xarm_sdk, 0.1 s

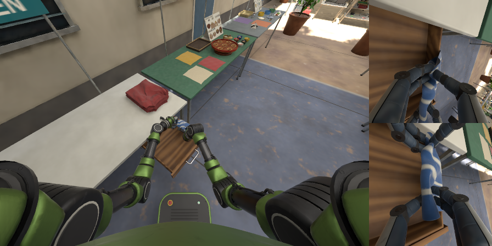R 604 -18 809, 71 6 -70, 63 -50 59, 0, tips 0 -9 146, 12 8 148, -12 8 147. L 669 69 819, 48 -32 -81, 64 -51 58, 0, tips 0 11 142, 12 -2 145, -12 -6 146. Base. Head 0 55. Camera 106 0 1632, 57 0 -82, 0 -100 0
right.set_servo_cartesian([604.2, -18.0, 809.5, 139.9, -23.1, 69.7])
right.set_gripper_position(0)
right.move_thumb(0.0, -8.8, 146.4)
right.move_index(11.5, 7.8, 147.6)
right.move_middle(-11.5, 8.0, 146.6)
left.set_servo_cartesian([669.2, 69.4, 818.6, 144.5, -2.2, 53.2])
left.set_gripper_position(0)
left.move_thumb(0.0, 11.3, 142.3)
left.move_index(11.5, -2.1, 145.4)
left.move_middle(-11.5, -6.1, 145.9)
base.move(0.0, 0.0, 0.0)
head.move(0.0, 55.0)

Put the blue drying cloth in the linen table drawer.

right.set_servo_cartesian([576.9, 2.1, 788.7, 140.1, -23.1, 69.7])
right.move_thumb(0.0, 25.9, 122.2)
right.move_index(11.5, -20.6, 131.1)
right.move_middle(-11.5, -18.4, 132.2)
left.set_servo_cartesian([644.9, 91.6, 799.3, 144.2, -2.4, 53.3])
left.move_thumb(0.0, -14.3, 127.6)
left.move_index(11.5, 20.3, 131.8)
left.move_middle(-11.5, 17.4, 132.5)
base.move(-0.1, 0.1, 0.0)
head.move(0.0, 54.8)
